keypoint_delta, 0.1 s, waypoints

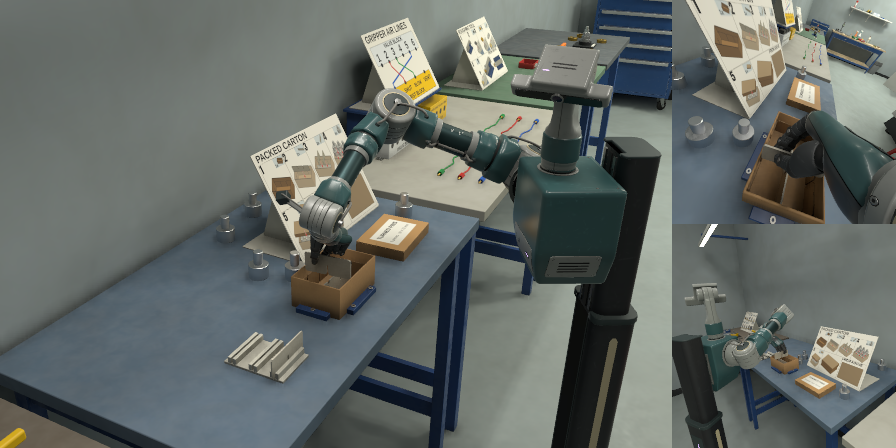R -40 771 1435, -27 93 23, 50 -7 86, 0, tips 15 40 124, 23 52 126, 7 53 125, -10 43 56, -22 42 51. Base. Camera 878, 0 43 90, 100 0 0

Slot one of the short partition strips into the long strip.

R510510496487495505487495505t503514495i498493497m499494497r500500500l500500500 B500500500
